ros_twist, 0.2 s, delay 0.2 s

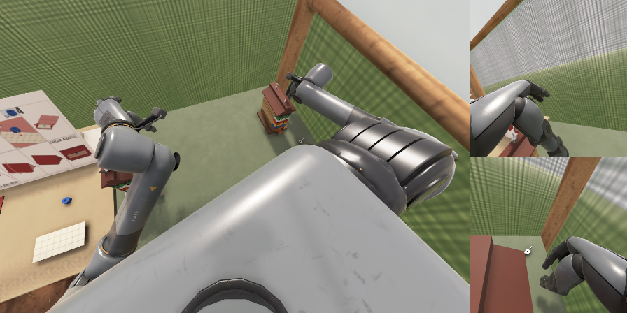R 436 -574 76, 17 19 -97, 59 -80 -6, 5, tips 17 31 124, 25 61 125, 6 44 75, -13 40 67. L 507 39 282, 52 -22 -82, -82 -38 -42, 96, tips 17 13 122, 29 -106 123, 6 -107 125, -18 -107 121. Base. Camera 100 -34 642, 35 -24 -91, -57 -83 0

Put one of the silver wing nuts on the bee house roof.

right_twist: {linear: {x: 0.120, y: -0.027, z: -0.017}, angular: {x: -0.22, y: 0.06, z: 0.96}}
right_gripper: {position: 0.005}
right_thumb: {thumb_x: 0.000, thumb_y: 0.000, thumb_z: 0.000}
right_index: {index_x: 0.000, index_y: 0.000, index_z: 0.000}
right_middle: {middle_x: 0.000, middle_y: 0.000, middle_z: 0.000}
right_ring: {ring_x: 0.000, ring_y: 0.000, ring_z: 0.000}
left_twist: {linear: {x: 0.000, y: 0.000, z: 0.000}, angular: {x: 0.00, y: 0.00, z: 0.00}}
left_gripper: {position: 0.096}
left_thumb: {thumb_x: 0.000, thumb_y: 0.000, thumb_z: 0.000}
left_index: {index_x: 0.000, index_y: 0.000, index_z: 0.000}
left_middle: {middle_x: 0.000, middle_y: 0.000, middle_z: 0.000}
left_ring: {ring_x: 0.000, ring_y: 0.000, ring_z: 0.000}
cmd_vel: {linear: {x: 0.000, y: 0.000}, angular: {z: 0.00}}
